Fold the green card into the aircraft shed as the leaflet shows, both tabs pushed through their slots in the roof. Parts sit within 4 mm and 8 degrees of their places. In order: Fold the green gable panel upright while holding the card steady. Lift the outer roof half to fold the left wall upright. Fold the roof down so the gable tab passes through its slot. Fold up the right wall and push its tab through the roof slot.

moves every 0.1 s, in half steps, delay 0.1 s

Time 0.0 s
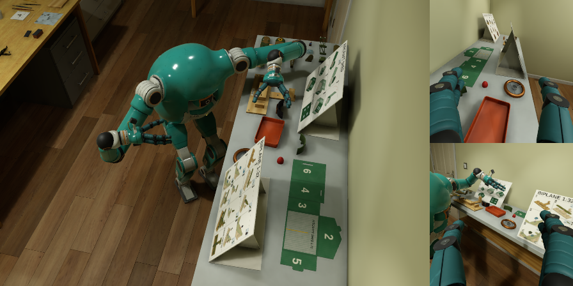C550 R443800515596506528529475407126t500425646i512574647m488574647e376859537 L557800555486530406401491512126t500575645i512426647m488426647e603813666

hold
R500494500e502500501 L500494500e493466520
R499482502e511488496 L499480502e491444526
R498466503498500499500e518474493 L498466503498500499500e494454511
R499454502e516462492 L499452502e500464497
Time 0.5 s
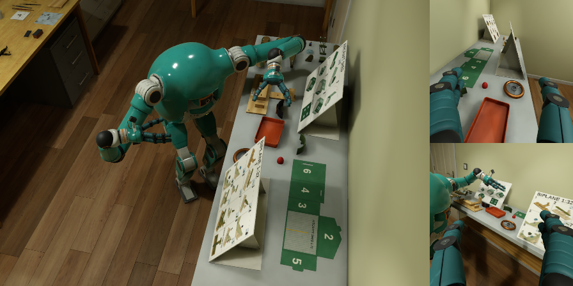C550 R443797516596506528529475408126t500425646i512574647m488574647e377858536 L556797555486529405401491512126t500575645i512426647m488426647e602806669

R500446500e512454491 L500446500e500462493
R500448500e509452494 L500448500e500460497
R499454502e508454499 L500454503e497460500
R499456502498500499500e506456502 L502456501e498460503
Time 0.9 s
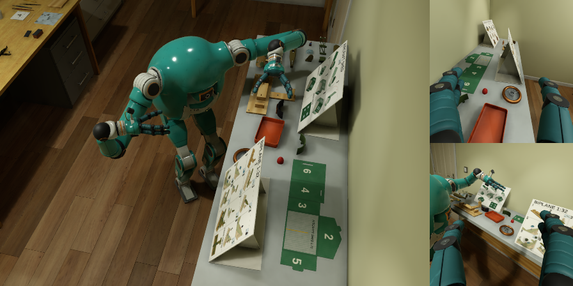C550 R442785516596506528529474408126t500425646i512574647m488574647e380848534 L556785555486529405401492512126t500575645i512426647m488426647e602798668

R500460500e506458505 L502460501500500500500e498462503
R500462500e508458506 L500460500e498462503
R498460499e508456506 L500462500e497462500
R500468497502500501500e506460512 L501470498e497468500
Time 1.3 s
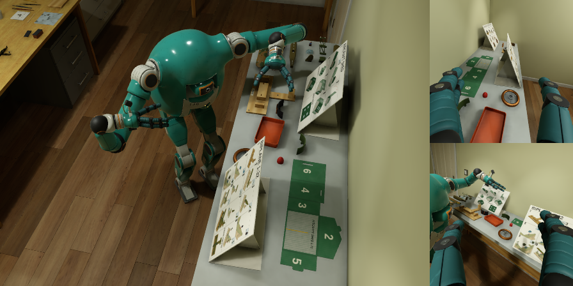C550 R442776516596505528529473408126t500425646i512574647m488574647e382839535 L556776555486529405401492512126t500575645i512426647m488426647e602789669

R502484497e506470519 L502486497502498501500e496482499
R502500497502502501500 L504502495e500502497
R502506497 L502506497502500501500e501508496
R501502498502500501500
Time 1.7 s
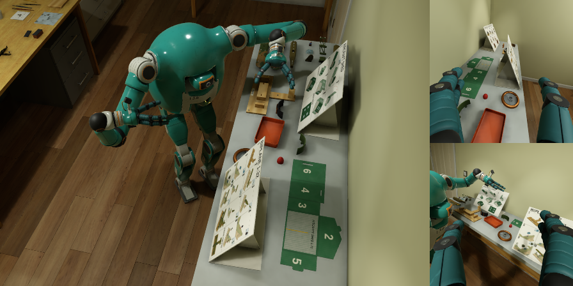C550 R443774515596506528528475407126t500425646i512574647m488574647e383833538 L557774554486529405401491512126t500575645i512426647m488426647e601785668

R499494502
L499496502
Re489496502
Re455482514
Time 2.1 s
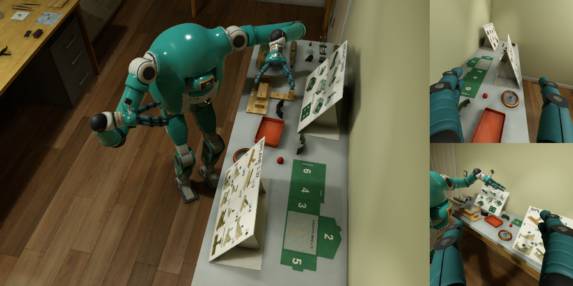C550 R443774515596506528529476407126t500425646i512574647m488574647e383833538 L557774554486529405401491512126t500575645i512426647m488426647e601786668

R500498500e425468526
Re419458531
R502500501e424452531
Re430446530
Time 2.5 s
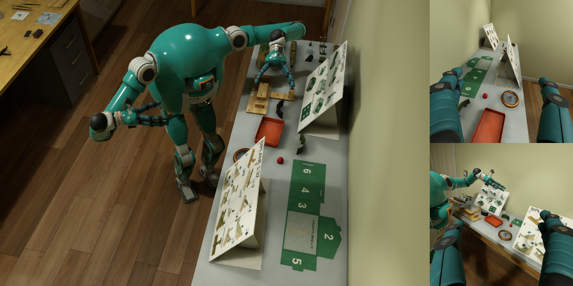C550 R443773515596506528529475407126t500425646i512574647m488574647e369827543 L557773555486529405401491512126t500575645i512426647m488426647e601786668

Re434440528
R500500500e442438527
Re449434524
R500500500500500500500e455428524
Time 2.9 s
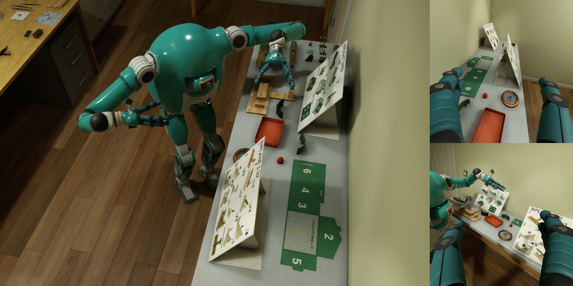C550 R443773515596506528528475407126t500425646i512574647m488574647e355815549 L557773555486529405401491512126t500575645i512426647m488426647e601786668

R503502500e470442517
Re487472508
R500500500
hold
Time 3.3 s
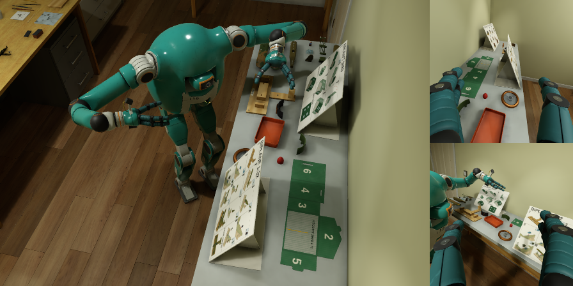C550 R443774515596506528528475407126t500425646i512574647m488574647e348803553 L557774555486530406401491512126t500575645i512426647m488426647e601785668

hold
hold
hold
B501498502
B502496503
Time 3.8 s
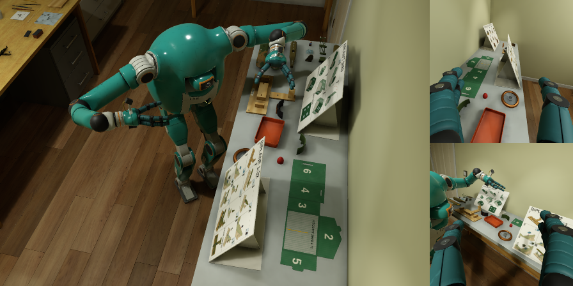C550 R443773515596506528528475407126t500425646i512574647m488574647e348803553 L557773555486529405401491512126t500575645i512426647m488426647e601785668

B503494505
B504492506
B505490508
B505488509
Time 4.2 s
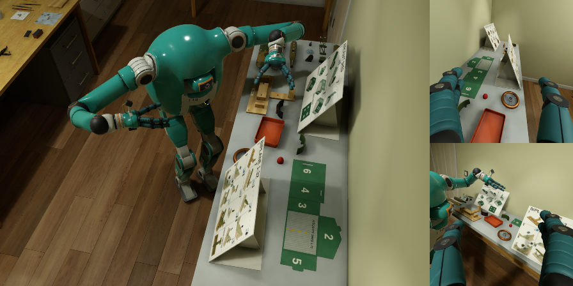C550 R443773512595506529530475408126t500425646i512574647m488574647e348803549 L556773553487529405401491510126t500575645i512426647m488426647e599785668

B506487511
B507485512
B508483513
B509481515
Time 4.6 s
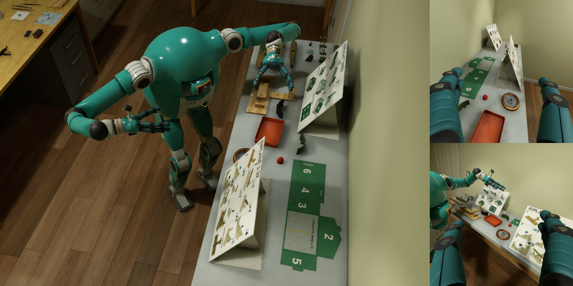C550 R443773506594506532533475409126t500425646i512574647m488574647e347803540 L555773551491529405401491507126t500575645i512426647m488426647e594785667

B510480516
B511478517
B511477519
B512475520
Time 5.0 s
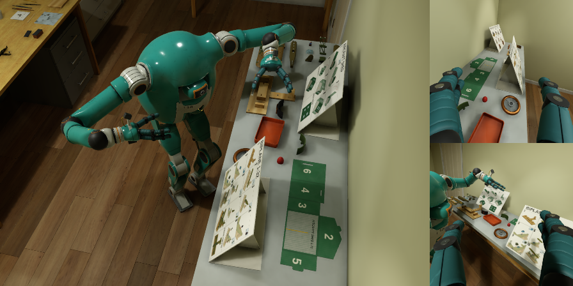C550 R444773497593506537538475411126t500425646i512574647m488574647e346803527 L553773548496529405400491502126t500575645i512426647m488426647e587786665

B513474521
B514473522
B514471523
B515469524
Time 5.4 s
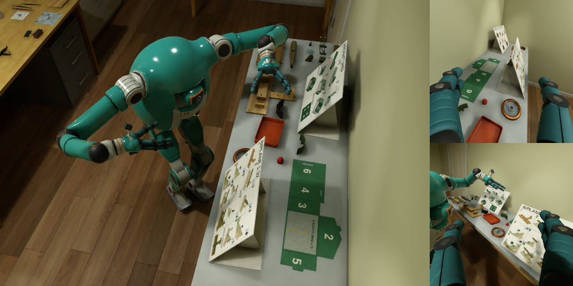C550 R446773485590506543543475413126t500425646i512574647m488574647e346803509 L551773543502529404401491495126t500575645i512426647m488426647e577786663

B516468525
B516468526
B516467527
B517466528
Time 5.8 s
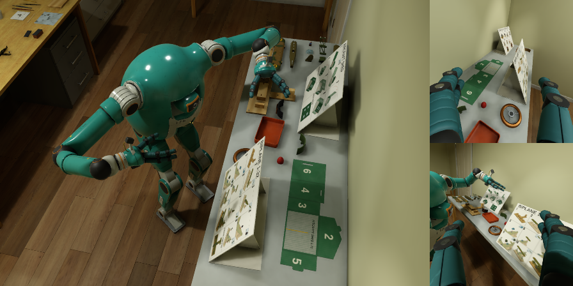C550 R448773471586506550550475417126t500425646i512574647m488574647e347803488 L549773537509529405401491487126t500575645i512426647m488426647e566786659

B518465529
B518464529
B519463530
B519462530
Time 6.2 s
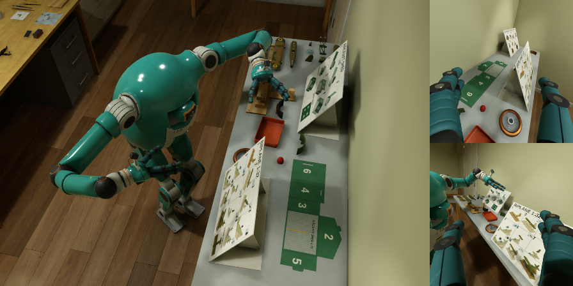C550 R453773456581506558557475422126t500425646i512574647m488574647e351803464 L548773531518529406403491479126t500575645i512426647m488426647e554786653

B519461531
B519461531
B520461531
B520461532
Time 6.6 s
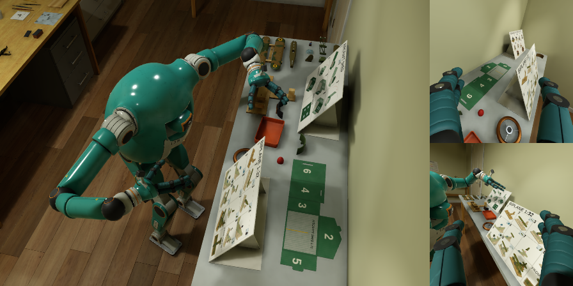C550 R460773440576506565564475428126t500425646i512574647m488574647e357803438 L547773523527529408405491470126t500575645i512426647m488426647e541786646

B520461532
B520460532
B520460532
B520460532
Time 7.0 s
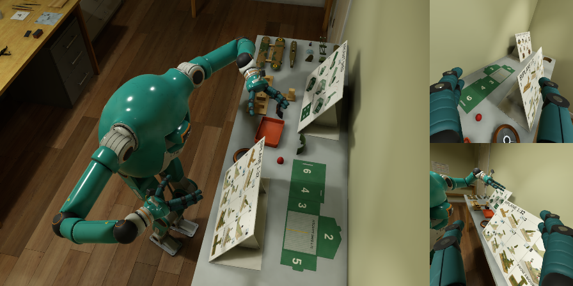C550 R469773423568506573572475435126t500425646i512574647m488574647e369803406 L547773515537529412409491459126t500575645i512426647m488426647e526786635

B520461532
B519461532
B519461531
B519461531
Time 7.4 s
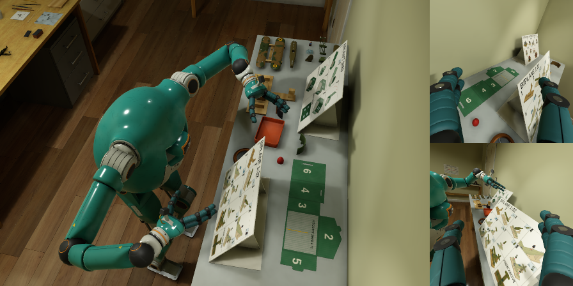C550 R478773410561506579577475442126t500425646i512574647m488574647e378803388 L547773509544529415413491452126t500575645i512426647m488426647e518786628

B519462531
B519462531
B519463530
B518464529
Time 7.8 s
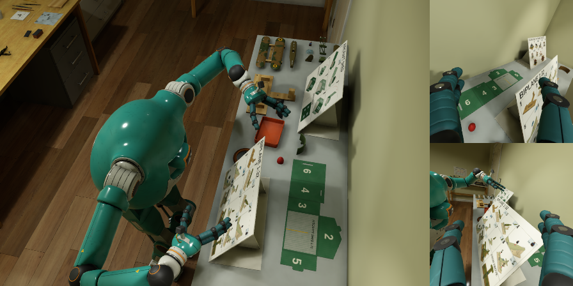C550 R489773397554506584582475449126t500425646i512574647m488574647e391803365 L548773502552529420418491444126t500575645i512426647m488426647e507786617

B518464528
B517465528
B517466527
B516468526
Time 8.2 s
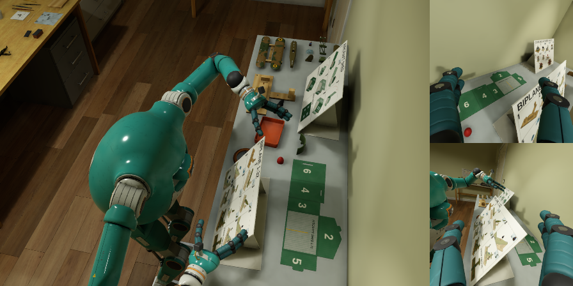C550 R500773385546506589587475457126t500425646i512574647m488574647e405803345 L550773495559529425423491437126t500575645i512426647m488426647e499786607

B516469525
B515470524
B514471523
B513472522
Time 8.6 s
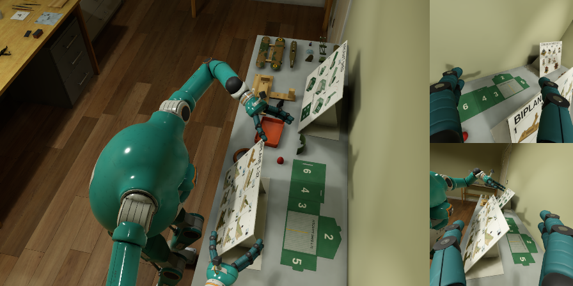C550 R510773376539506592590475463126t500425646i512574647m488574647e419803329 L552773489564529429428491431126t500575645i512426647m488426647e493786597

B513473521
B512475520
B512477519
B511478518
